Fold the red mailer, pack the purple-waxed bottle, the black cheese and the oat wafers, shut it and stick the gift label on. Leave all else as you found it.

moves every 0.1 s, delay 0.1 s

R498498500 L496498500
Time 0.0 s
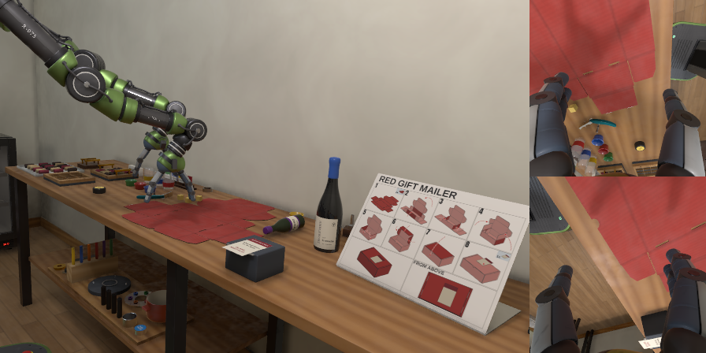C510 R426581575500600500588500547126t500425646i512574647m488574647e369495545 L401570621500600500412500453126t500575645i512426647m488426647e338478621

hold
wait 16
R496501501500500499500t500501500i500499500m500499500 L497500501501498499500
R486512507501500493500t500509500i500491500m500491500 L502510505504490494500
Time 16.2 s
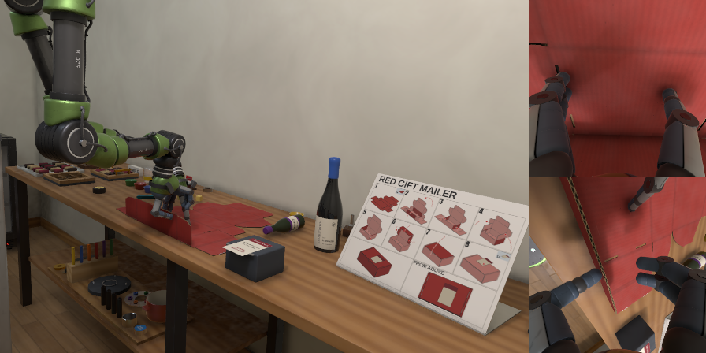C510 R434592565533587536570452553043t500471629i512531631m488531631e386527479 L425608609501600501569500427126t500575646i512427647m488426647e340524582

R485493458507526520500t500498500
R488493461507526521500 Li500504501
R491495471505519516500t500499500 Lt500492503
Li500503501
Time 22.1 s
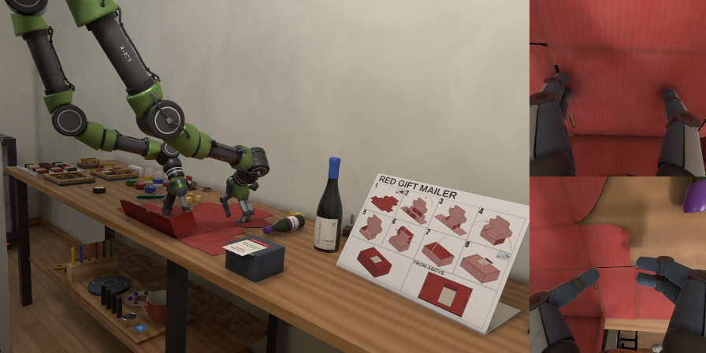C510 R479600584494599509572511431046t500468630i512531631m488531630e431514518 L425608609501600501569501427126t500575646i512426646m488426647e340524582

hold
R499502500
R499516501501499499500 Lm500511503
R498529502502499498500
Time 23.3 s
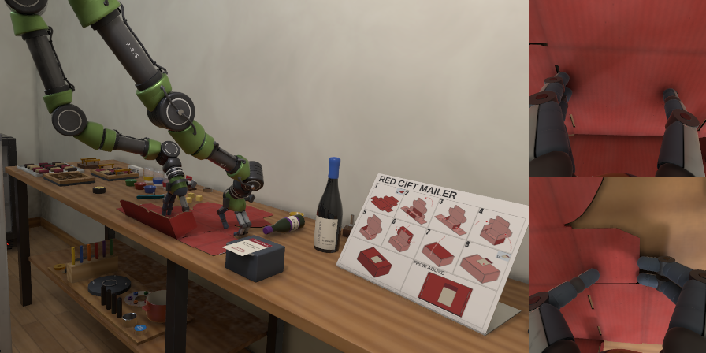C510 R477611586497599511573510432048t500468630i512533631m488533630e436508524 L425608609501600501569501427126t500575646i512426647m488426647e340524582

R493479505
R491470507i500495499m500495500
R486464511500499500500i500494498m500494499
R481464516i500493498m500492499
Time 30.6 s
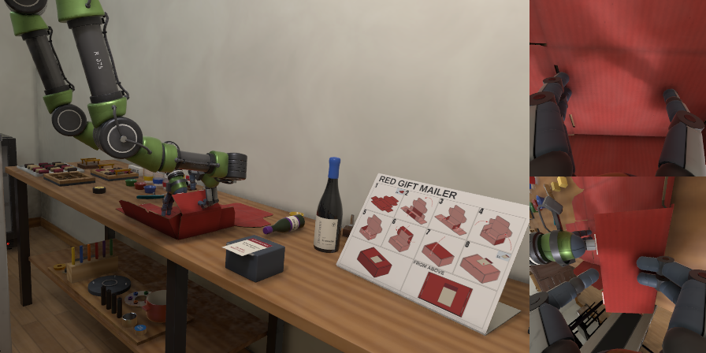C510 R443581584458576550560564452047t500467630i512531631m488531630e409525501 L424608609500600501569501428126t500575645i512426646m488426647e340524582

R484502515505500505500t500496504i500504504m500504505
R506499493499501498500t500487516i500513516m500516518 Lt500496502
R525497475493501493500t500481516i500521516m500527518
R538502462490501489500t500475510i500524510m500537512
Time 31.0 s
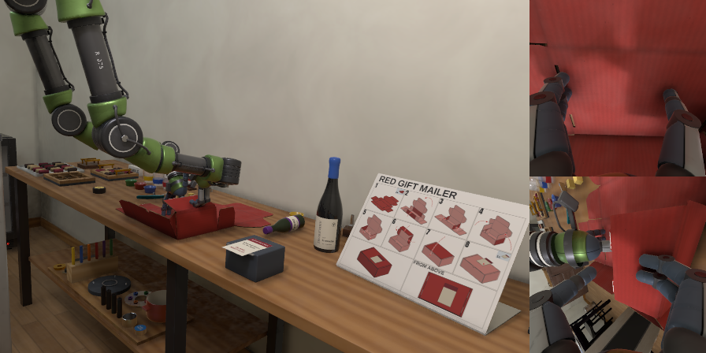C510 R440580587457573552558567454058t500459640i512537641m488532641e409525501 L424608609500600501569501428126t500575645i512427646m488426647e340524582

R544511456488502488500t500475503i500536502m500547500 Li500502501
R546519455487502487500t500476500i500530499m500546495
R545522456486502487500i500516499m500548492 L494508496t500493501i500506501m500509502
R540510462485502485500m500543487 L493495497t500487500i500512500m500513500
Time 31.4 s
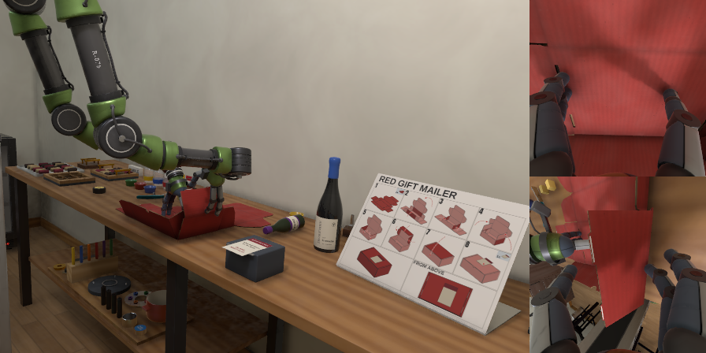C510 R455583572469586541566550444126t500427646i512575646m488574648e411525499 L424608609501600501569501428126t500575645i512427646m488426646e340524582

R538480466483502482500i500499500m500505497 L490478498499500500500i500513500
R528456472482503480500i500498500m500493502 L483457501502499497500t500486501i500499501m500514501
R516445480483503480500i500499500m500490504 L477439505506498493500t500487500m500495500
R497451499486504480500 L469432507508497491500t500488500
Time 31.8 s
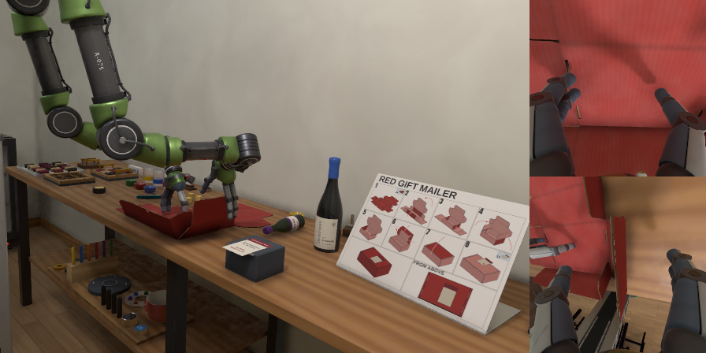C510 R467575563488596526572526436126t500425645i512574646m488577645e409526497 L421599609503600503569500428108t500559646i512429647m488438647e333526578

R480464518490504480500 L464431508510499490500t500488500
R467479533494503480500 L455441507511507490500t500488497
R461489539497503482500 L447453504512516491500t500488492
R460502540498502486500 L439468501513525491500t500487486
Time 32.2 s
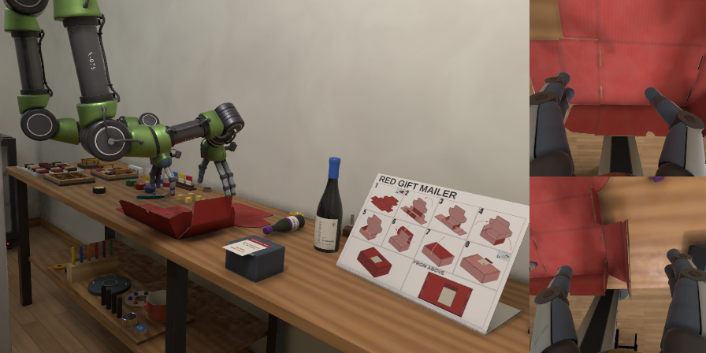C510 R461566568507598517573506432126t500425645i512574646m488575646e403527496 L411581611513598512568500427099t500545644i512427647m488430647e321528572

R460513538499501490500 L436479498514531492500t500489492i500505501m500505501
R462523535 L435490491514534493500t500486500i500517504m500518503
R463530533 L436499484513535494500t500497496i500506500m500507500
R465533532 L441513472510531497500t500501494i500507498m500509498
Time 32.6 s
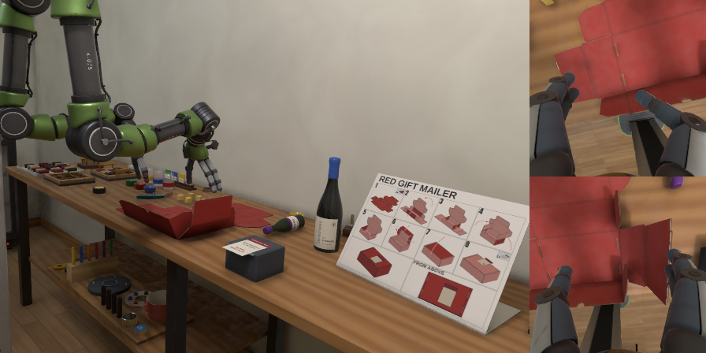C510 R449570580518597515572497431126t500425645i512574646m488575646e397527494 L392575611527594520542508409074t500530636i512437649m488440648e306527561

R466535532501500500500 L448526461507527499500t500504494i500504497m500506498
R470538528 L454535453505524501500t500502497i500508498m500509499
R474541524 L459538452503521502500i500511500m500512499
R481546517 L470528464502515502500i500512500m500513495
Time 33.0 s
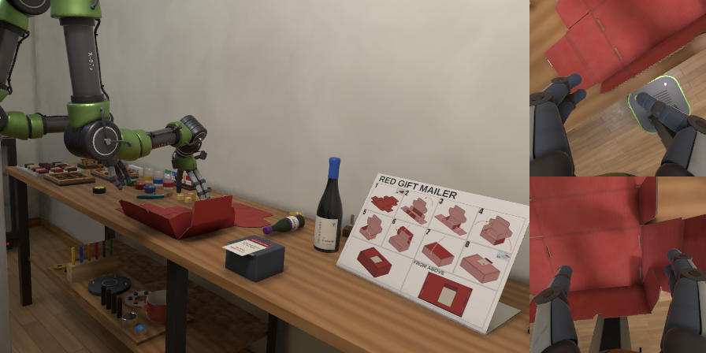C510 R439581590519597515572497431126t500425645i512574646m488575646e396527496 L376582599534592519513515402069t500532629i512444646m488449646e294522548

R487549510 L482516478i500512497m500513490
R492550505 Lt500500501i500512493m500513486
R495549503 Li500513486m500504494
R497543502 Li500511487m500503494
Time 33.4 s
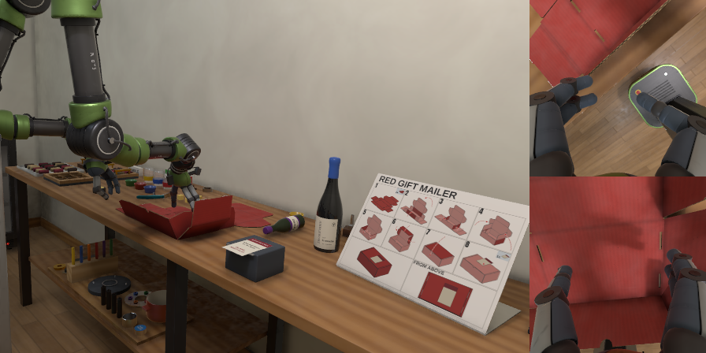C510 R435598594518597515572497431126t500425645i512574646m488575646e397527499 L370588592534592516503516401050t500533630i512463639m488467634e288519543

R498536501 Lt500493498i500503501m500503499
R498528500 L499500499t500485493i500507503m500511495
R499521499 Lt500499499i500500498m500500499
R499513499 Lt500506502i500501493m500498499
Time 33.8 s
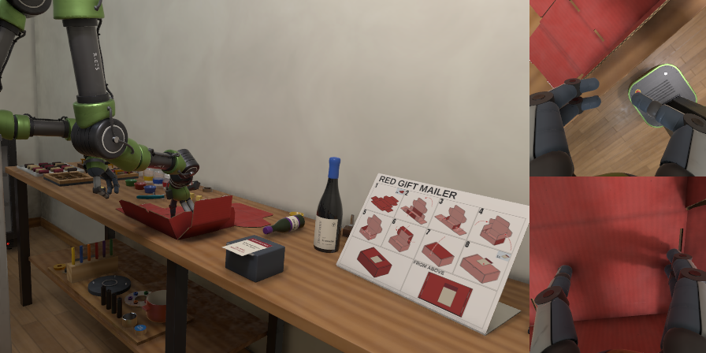C510 R435608595518597516572498431126t500424645i512574646m488575646e398526501 L370588592534593516503516401034t500523626i512471636m488473631e288519543

R499511497m500498501
hold
hold
Rt500501501m500497502
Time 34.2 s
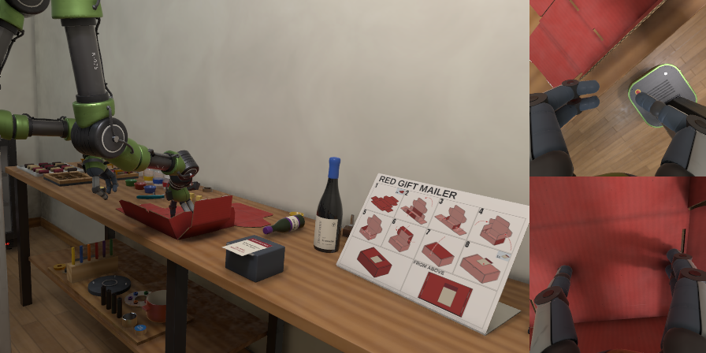C510 R435608595519597517572498431126t500424645i512574646m488576646e399526501 L370588592534592516503516401045t500531629i512469631m488469631e288519543

Rm500496502
hold
R500511497
Rm500495502 L502500501
Rt500502500 L503501502
Rm500495502
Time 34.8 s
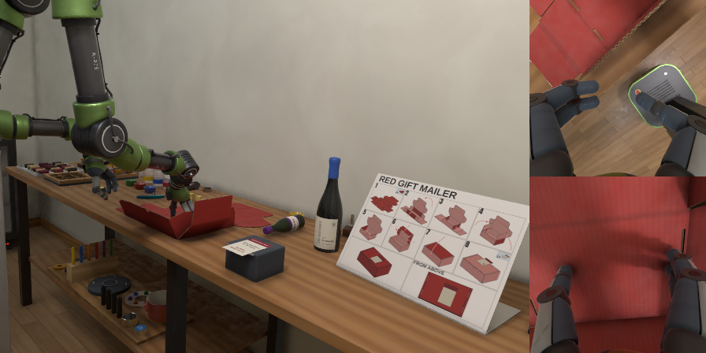C510 R435608595519597517572498431126t500424645i512574646m488576646e399526501 L370588592534592516503516401045t500532629i512469631m488469631e288519543

Rm500494502
Rt500502501 L502500501
hold
Rm500493503
Rt500503502
Rm500493503 L500505502
Rm500492503 L499521504
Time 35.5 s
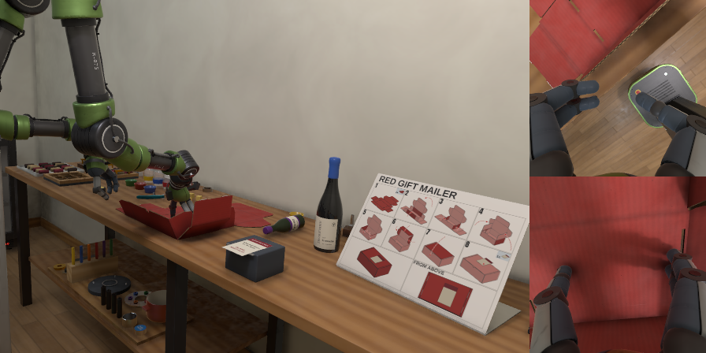C510 R435608595519597516572498431126t500424645i512574646m488576646e399526502 L370588592534592516503516401045t500532629i512469631m488469631e288520544

L500535509
L508536517
Rt500504501 L517528525
Rm500491503 L526516529
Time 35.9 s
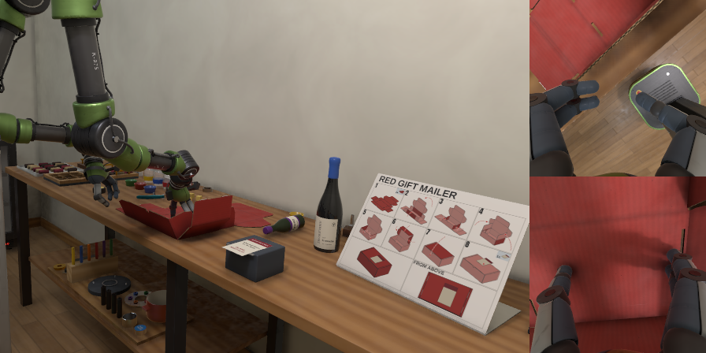C510 R435608595519597516572498431126t500424645i512574646m488575646e399526502 L370596594534592516503516401045t500532629i512469631m488469631e291521545

L532508530
Rt500504502m500490504 L537503526
L541501519
L542501510
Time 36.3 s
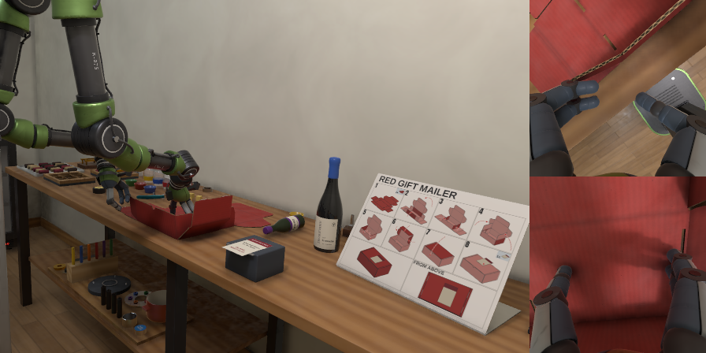C510 R435608595519597516572498431126t500424645i512574646m488576646e399526502 L379600603535592517504516401045t500532629i512469630m488469631e300525553

Rt500505502m500489504 L542500500
L538500490499499500500
L535499483498497499500i500500501
Rm500488504 L530499478497493498500
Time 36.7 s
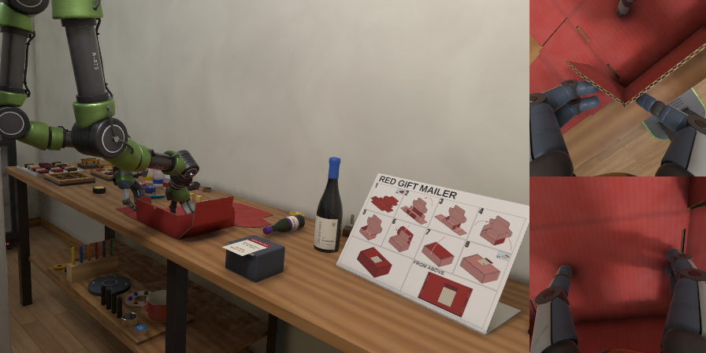C510 R435608595518597516572498431126t500424645i512574646m488576646e399526501 L391600605534592517504516401045t500532629i512469630m488469631e306527561

L527499475496489498500
L526499474495486497500
L523499476494486497500
Rt500506503m500487505 L516499483
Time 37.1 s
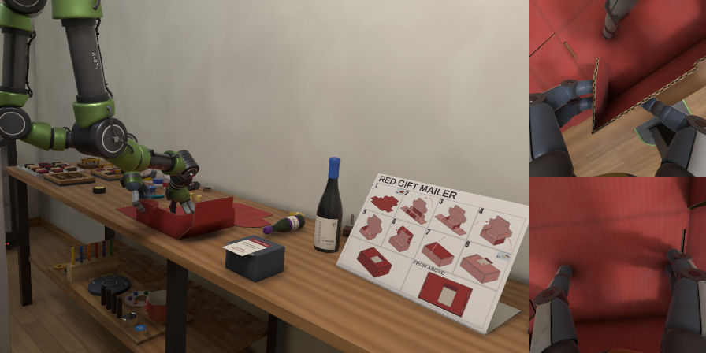C510 R435608595519597516572498431126t500424645i512574646m488576646e399526501 L400600597534592517514513402046t500532629i512468631m488468631e306527563

L507500494498496499500
Rm500486505 L494501509502505501500m500503499
L483501522504512502500
L475501530506515503500
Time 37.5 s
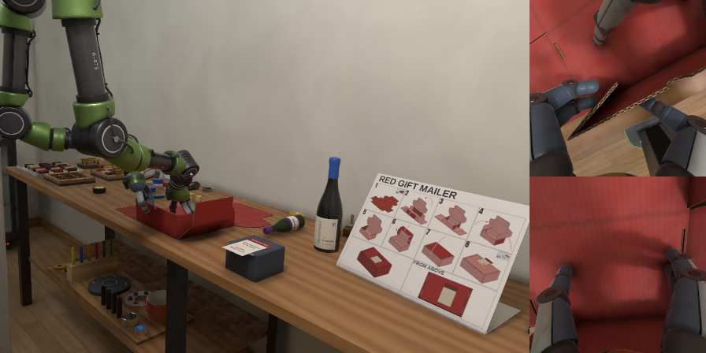C510 R435608595519597516572498431126t500424645i512574646m488575646e399526501 L403599594535592516520510403047t500532629i512469631m488468631e306527564

L471500532505514503500m500502499
Rt500507502m500486504 L471496530504510502500t500499500i500500499
L472487527m500500501
Rm500485504 L479471523501501501500m500499501
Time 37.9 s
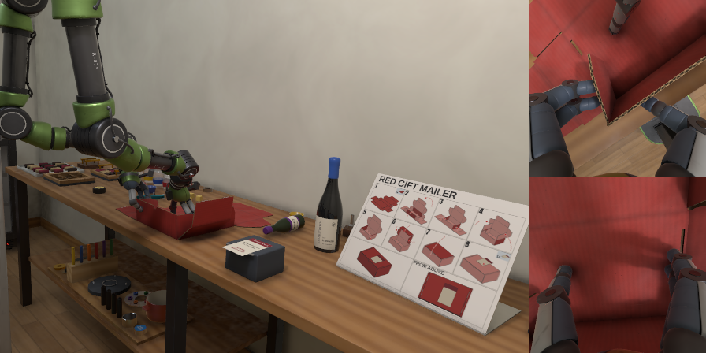C510 R435608595519597516572498431126t500424645i512574646m488575646e399526501 L395599603535592516505515401046t500533630i512469631m488470630e307527562

Rm500485505 L488460522498497502500
Rt500508503m500484505 L500462528493489504500t500498500
L510472536488480506500
Rm500484506 L519485543484474507500
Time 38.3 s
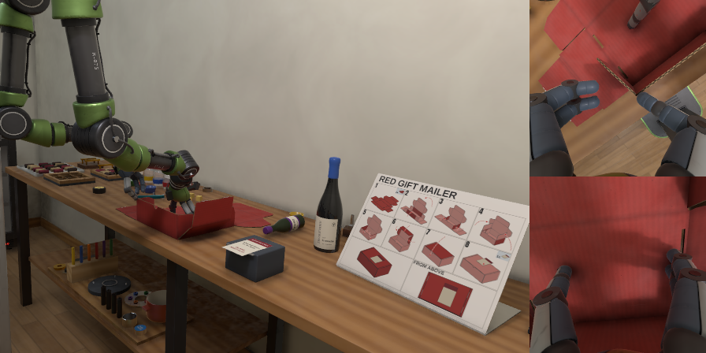C510 R435608595519597516572498431126t500424645i512574646m488575646e399526502 L390589610534593515506514401046t500533630i512469630m488469631e307527561

Rt500508504m500483506 L523495545483471508500t500500499
L525499546482470508500t500501500
L525501546482469509500
Rt500509503m500482505 L525502546481469508500
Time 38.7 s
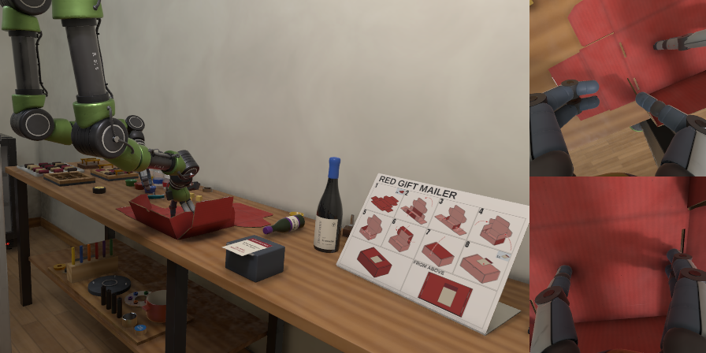C510 R435608595518597516572498431126t500424645i512574646m488575646e399526501 L396586625522597505538496408046t500532629i512469630m488469631e322527576

Rm500482506 L526506545483470508500
L528515544486474507500
L529525541492479506500
Rm500481506 L529535535498487505500
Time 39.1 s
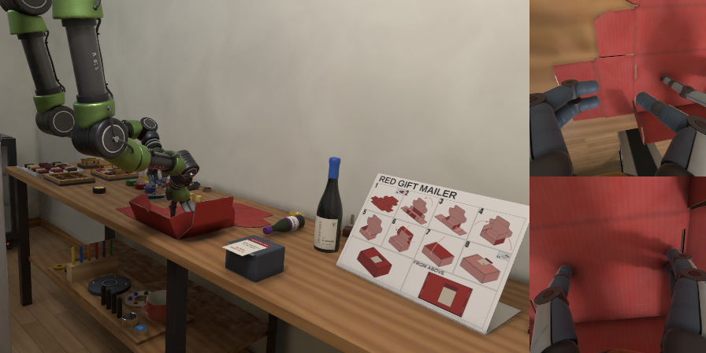C510 R435608595518597516572498431126t500424645i512574646m488576646e399526501 L404589639514599492565485426046t500532630i512469630m488469631e334523591

Rt500509504 L526538527503493504500
Rm500480506 L518529516
hold
Rm500480506 L504506502502500500500
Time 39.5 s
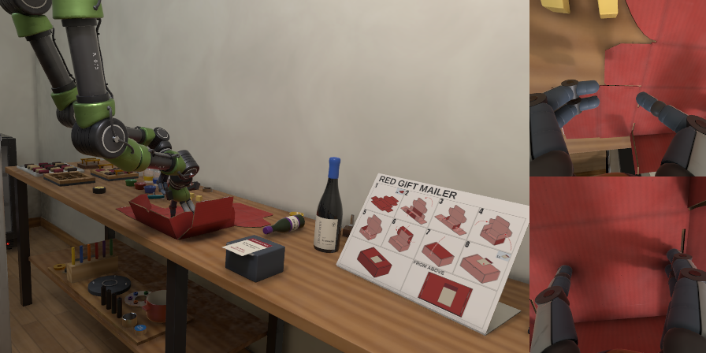C510 R435608595518597516572498431126t500424645i512574646m488576646e399526501 L411598647510599494572488431046t500532630i512469630m488469631e341519599

Rm500480506
hold
Rm500479505
Rt500510503 L501505500
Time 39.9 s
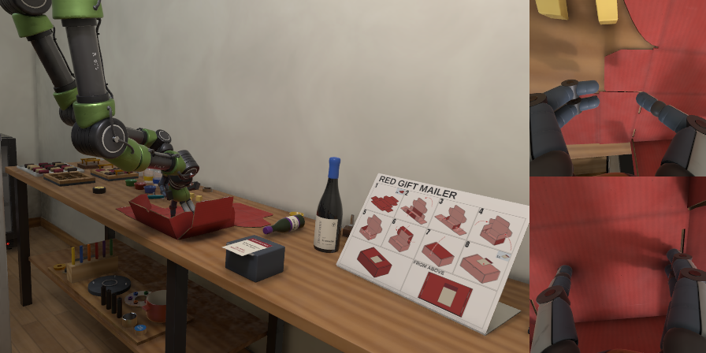C510 R435608595518597516572498431126t500424645i512574646m488575646e399526501 L412600648510599495572490431046t500532630i512469630m488469631e342519600

L501520501499500501500
Rm500478506 L501533501498500502500
Rt500511504 L500535500498500502500
L501529499
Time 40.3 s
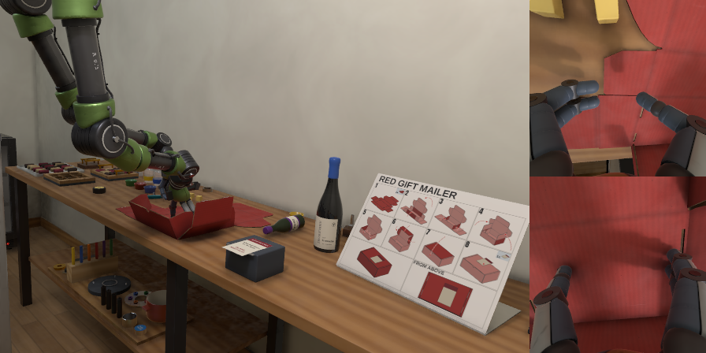C510 R435608595518597516572498431126t500424645i512574646m488575646e399526501 L412606648509599494572490431046t500532630i512469630m488469631e345516604

Rm500477507 L503517496
Rt500511505 L506509494
L508503492
Rt500512505 L507500492
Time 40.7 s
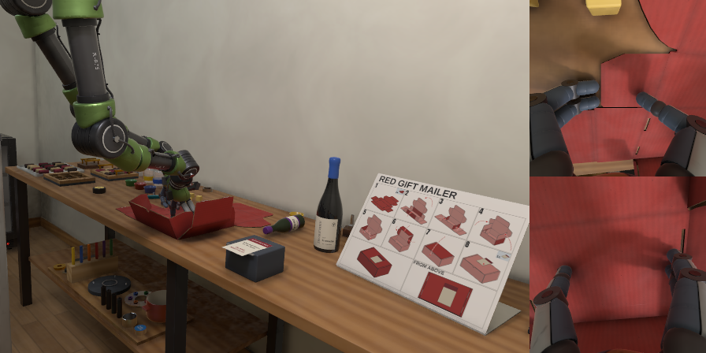C510 R435608595518597516572498431126t500424645i512574646m488575646e399526501 L413611647508599493572490432046t500532630i512469630m488469630e348514606

Rm500476507 L506495494
L505488494499500500500i500502500
L506478493
Rt500511504m500475507 L508470491i500505499m500505499
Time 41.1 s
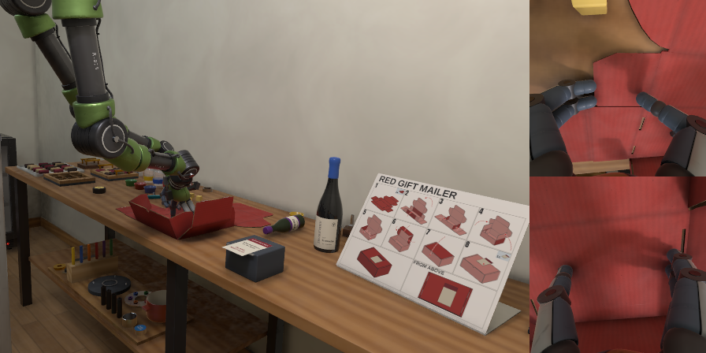C510 R435608595518597516572498431126t500425646i512574646m488576646e399526501 L414610646508599494572490432050t500532630i512465631m488465632e348515605

L513465486i500507499m500507498
Rm500474507 L518465481i500508499m500508498
Rt500511503 L524470476i500510498m500510498
L528477471m500511498
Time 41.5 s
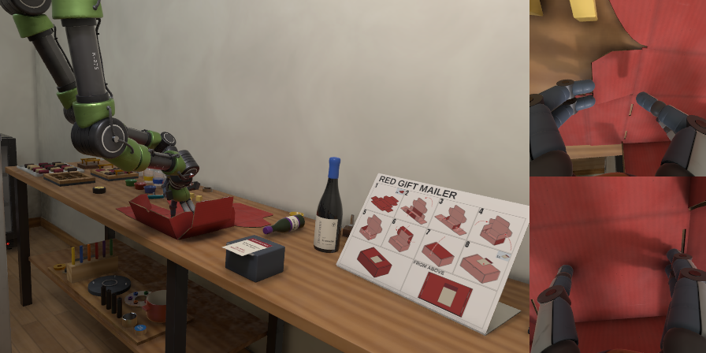C510 R434608595518597517572498431126t500425646i512574646m488576646e399526501 L417600643508599494573490432051t500532630i512464632m488464632e345518600

Rm500474507 L531486468i500511498m500511498
Rm500473506 L533496466m500509499
Rt500510504m500473507 L532507467
L530516469i500500502m500501502
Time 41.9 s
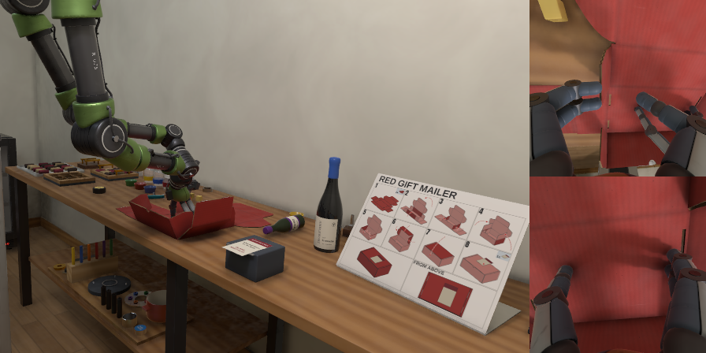C510 R435608595519597516572498431126t500425645i512574646m488575646e399526502 L426593635508600494572490432041t500532630i512475628m488474627e346519595

L526525473i500497503m500498503
L522532477i500494504m500495504
Rm500475506 L518537482i500493503m500494503
Rt500512504 L515535486i500495501m500494502
